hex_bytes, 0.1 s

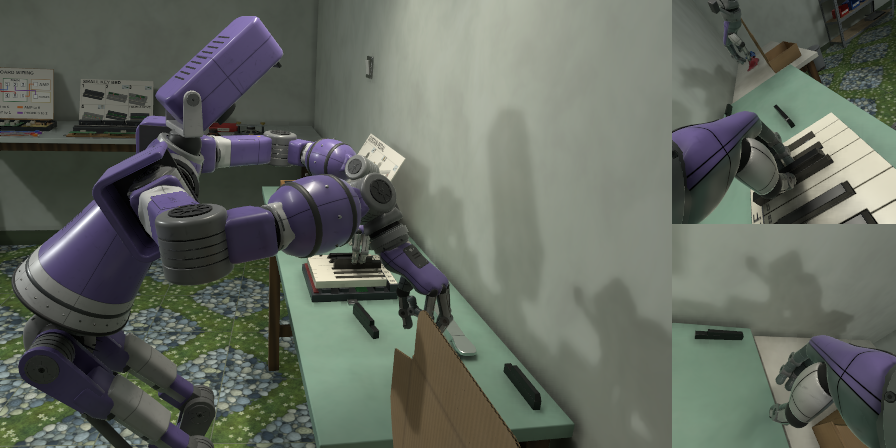R 158 442 826, 0 100 -1, 82 0 -57, 27, tips 15 26 125, 24 68 126, 6 68 125, -10 40 66. L 76 517 1302, -5 100 -3, -17 2 98, 7, tips 15 -35 124, 23 -57 125, 7 -57 124, -10 -42 56. Base. Camera 1415, 1 32 95, 100 -5 0

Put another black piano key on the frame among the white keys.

800800800800800800B78800800800800800800800800800800800800800800800800800800FFF800800800800800800800800800800800800800800800
